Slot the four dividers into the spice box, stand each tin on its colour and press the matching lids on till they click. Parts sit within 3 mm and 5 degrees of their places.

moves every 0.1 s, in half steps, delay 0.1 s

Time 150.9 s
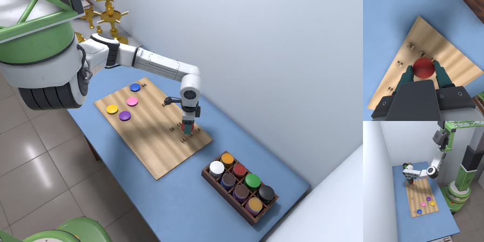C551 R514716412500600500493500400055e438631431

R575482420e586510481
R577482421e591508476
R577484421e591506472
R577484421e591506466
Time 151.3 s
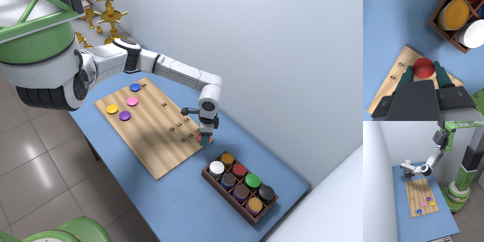C551 R528713398500600500493500400055e457633427

R577484421501500498500e589502460
R577484421e589500456
R576486423e587498451
R573488426e582496448
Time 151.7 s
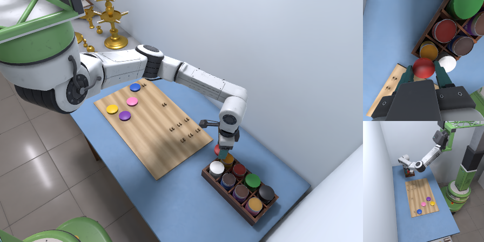C551 R547709379500600500493500400055e477633419

R565492433e571496447
R547500451
R529504472
R512504488
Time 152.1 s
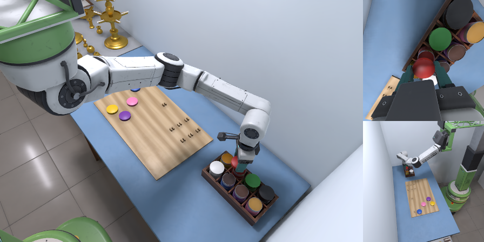C551 R559708366500600500493500400055e492633408

hold
hold
R498500499
hold
hold
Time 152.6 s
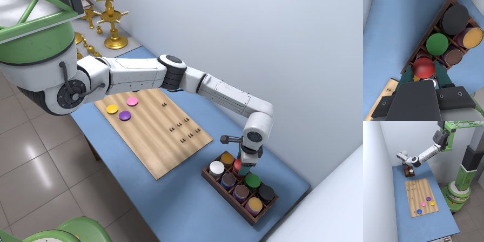C551 R562709364500600500493500400055e493633407

R500512500
R503524499
R501528498
R500524500
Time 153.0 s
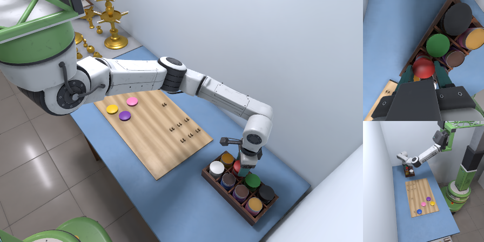C551 R562712363500600500493500400055e493634406

R499522502
R500520500
R500526500
R500532500
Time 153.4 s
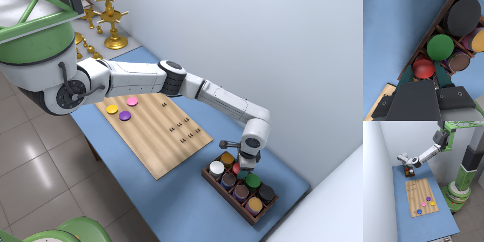C551 R562717363500600500493500400055e493637404

R500534500
hold
hold
hold
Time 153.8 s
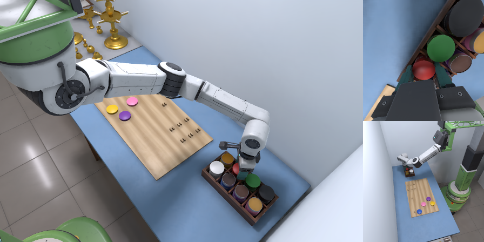C551 R562718363500600500493500400055e493638403

R500518500
R500512500e503498499
R500506500
R500500500500500500510
R500498500
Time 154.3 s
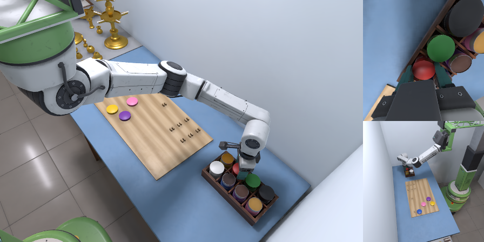C551 R562718363500600500493500400055e493637404

hold
hold
hold
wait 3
R500486500
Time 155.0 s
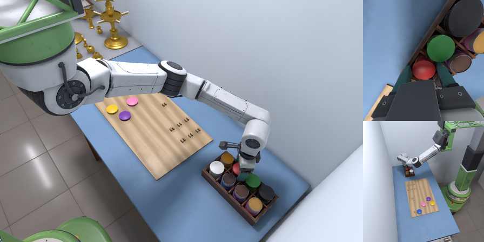C551 R562718363500600500493500400065e493637404

R499470502500500500503
R490446506
R473434516
R446456534e453482553
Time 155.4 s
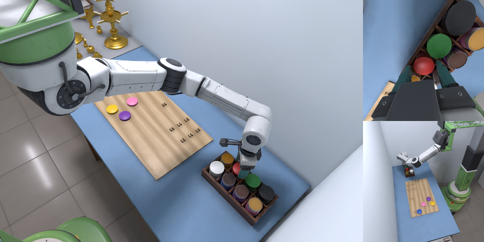C551 R561712364500600500493500400065e492634406

R421492551e428496559
R407512558e411506558
R405514557e405508552
R407514558e404504545
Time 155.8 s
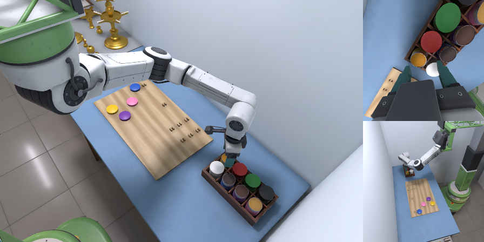C551 R547707374501600500493500400068e478633418

R406514559e402500540
R406514559e400496535
R406514559e398494529
R406514559e396490524
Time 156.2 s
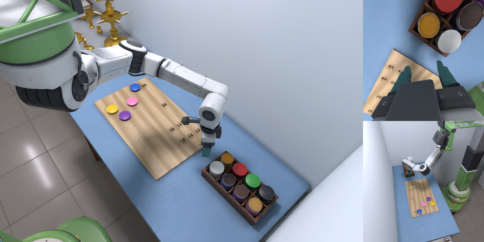C551 R527710386501600500493500400068e457633427

R407514558e398486518
R407514558e398480514
R407514558
R407514558
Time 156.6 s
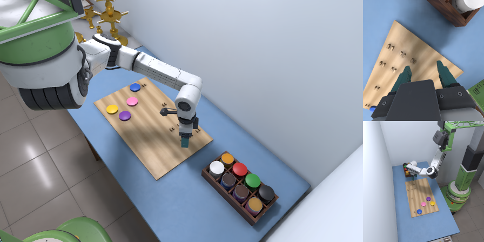C551 R509713397501600500493500400068e434630431

R406514559
R406512559
R407512560
R408514559e418466486
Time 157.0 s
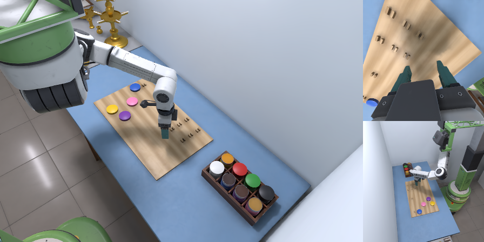C551 R487716411500600500493500400068e412625430

R407514558
R406514559
R406514559
R407514558
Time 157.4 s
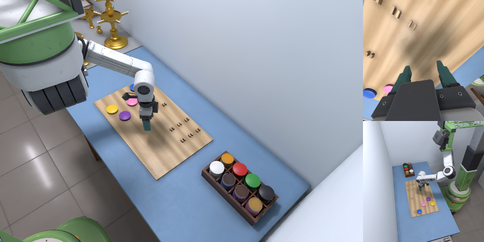C551 R467719424500600500493500400068e395619426

R408512559
R413512554
R422512549
R441508536e477486487
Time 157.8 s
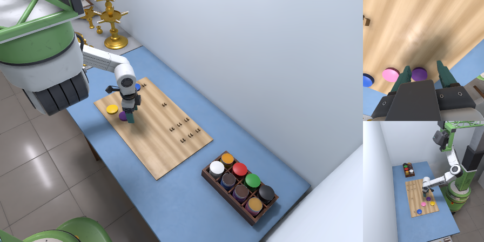C551 R450722434500600500493500400068e382614420

R463504522e487488494
R483502512e494500495
Re499504497
hold
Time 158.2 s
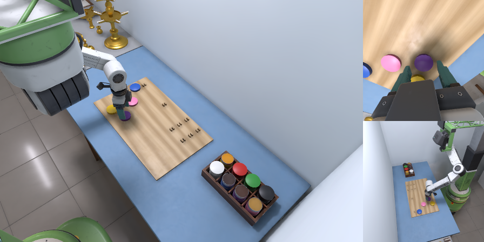C551 R438723441500600500493500400068e378613417

hold
R501512498
R502526496
R501534498
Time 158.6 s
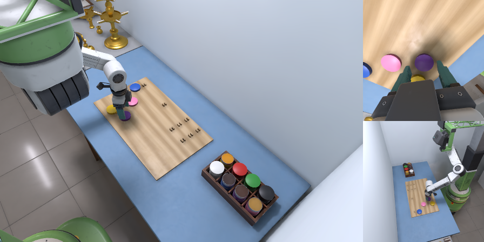C551 R438724441500600500493500400068e379613417

R500532500500500500477e504532491
R498522499e499528488
R499510497
R500504500
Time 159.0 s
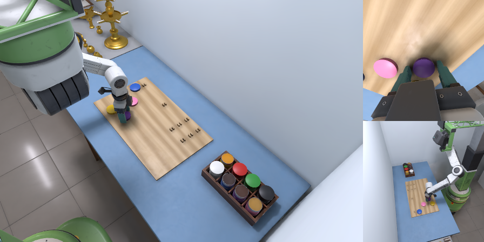C551 R438730441500600500493500400068e380619416

hold
hold
R507490494
R518480486
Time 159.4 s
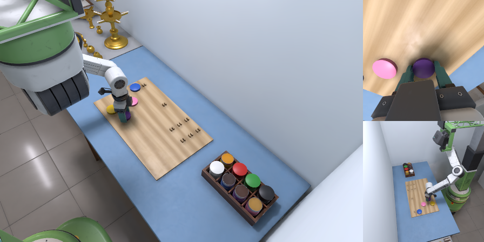C551 R438731441500600500493500400055e380620415

R542474467
R564474448
R579476436
R583480431
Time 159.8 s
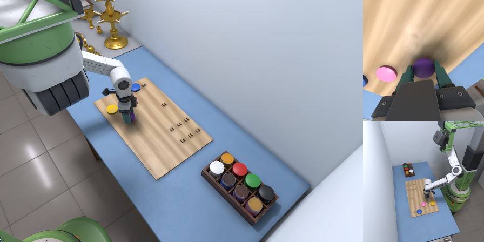C551 R445727436500600500493500400055e382619417

R587482428e555520528
R589482429
R587482428
R587482428
